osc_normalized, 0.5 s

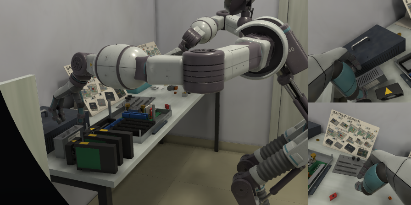R 592 -115 949, 6 21 -98, 99 -14 3, 2, tips 21 42 153, 24 74 155, 9 54 93. L 733 588 919, -1 -1 -100, -100 -3 1, 64, tips 21 -16 153, 30 -100 154, 6 -100 154. Base. Camera -33 1528 1325, 38 -88 -29, -92 -39 -4

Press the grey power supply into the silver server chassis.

[-0.015, -0.720, 0.183, -0.115, 0.022, 0.064, 0.97, 0.000, 0.000, 0.000, 0.000, 0.000, 0.000, 0.000, 0.000, 0.000, 0.078, 0.060, -0.104, 0.000, 0.000, 0.000, -0.08, 0.000, 0.000, 0.000, 0.000, 0.000, 0.000, 0.000, 0.000, 0.000, 0.000, 0.000, 0.000]
